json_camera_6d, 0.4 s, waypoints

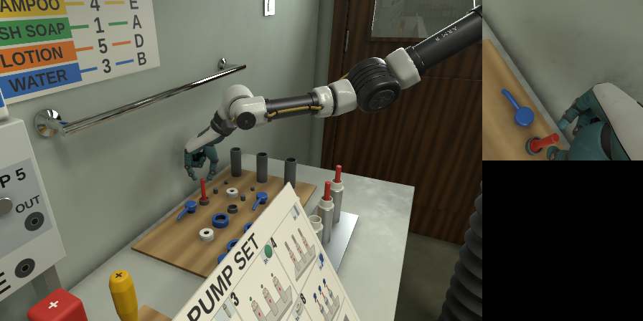R -105 41 901, 3 90 43, -100 0 7, 13, tips 15 27 124, 15 66 126, 7 43 74, -10 40 66, -22 39 59. Base. Camera 515, -3 -90 -43
{"arm": {"position": [-0.105, 0.041, 0.901], "rotation": [-0.063, 0.429, -0.901, -0.998, -0.003, 0.069], "gripper": 0.013, "thumb": [0.015, 0.027, 0.124], "index": [0.015, 0.066, 0.126], "middle": [0.007, 0.043, 0.074], "ring": [-0.010, 0.040, 0.066], "little": [-0.022, 0.039, 0.059]}, "base": [0.000, 0.000, 0.000]}

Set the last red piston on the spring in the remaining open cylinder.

{"arm": {"position": [-0.104, 0.055, 0.908], "rotation": [-0.069, 0.431, -0.900, -0.997, -0.005, 0.074], "gripper": 0.004, "thumb": [0.015, 0.033, 0.124], "index": [0.016, 0.057, 0.126], "middle": [0.007, 0.043, 0.074], "ring": [-0.010, 0.040, 0.066], "little": [-0.022, 0.039, 0.059]}, "base": [0.000, 0.000, 0.000]}
